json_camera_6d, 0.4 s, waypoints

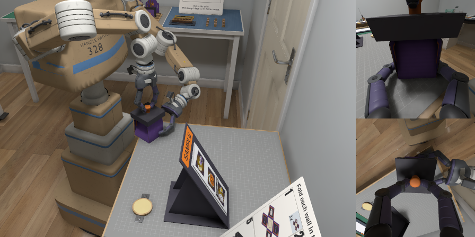R -111 -43 1063, -1 80 60, 66 -45 61, 19, tips 0 -19 146, 0 16 146. L -97 35 1140, -64 63 -44, -75 -40 52, 75, tips 0 48 146, 0 -43 147. Base. Camera 727, 1 -80 -59
{"right": {"position": [-0.111, -0.043, 1.063], "rotation": [-0.756, -0.399, 0.520, 0.655, -0.445, 0.610], "gripper": 0.019, "thumb": [0.000, -0.019, 0.146], "index": [0.000, 0.016, 0.146]}, "left": {"position": [-0.097, 0.035, 1.140], "rotation": [-0.158, -0.664, -0.731, -0.754, -0.397, 0.524], "gripper": 0.075, "thumb": [0.000, 0.048, 0.146], "index": [0.000, -0.043, 0.147]}, "base": [0.000, 0.000, 0.000]}

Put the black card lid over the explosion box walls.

{"right": {"position": [-0.111, -0.034, 1.069], "rotation": [-0.757, -0.393, 0.522, 0.654, -0.447, 0.611], "gripper": 0.005, "thumb": [0.000, -0.011, 0.143], "index": [0.000, 0.004, 0.142]}, "left": {"position": [-0.097, 0.036, 1.140], "rotation": [-0.158, -0.664, -0.731, -0.754, -0.397, 0.523], "gripper": 0.060, "thumb": [0.000, 0.033, 0.146], "index": [0.000, -0.023, 0.144]}, "base": [0.000, 0.000, 0.000]}
